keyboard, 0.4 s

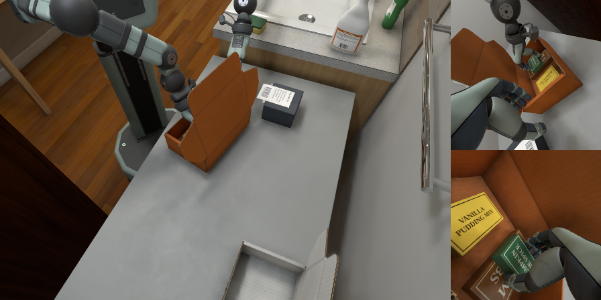R -77 727 518, -8 99 -14, 81 -1 -58, 47, tips 13 10 104, 18 69 105, 3 69 105, -10 69 102. L 39 628 712, 14 99 -10, 35 4 94, 42, tips 13 -12 104, 18 -66 105, 3 -66 105, -10 -67 102. Base. Camera 773, 0 84 54, 100 0 0

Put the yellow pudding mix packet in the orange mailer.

R> z4 thumb 0 -5 0 index 0 4 0 middle 0 3 0 ring 0 4 0
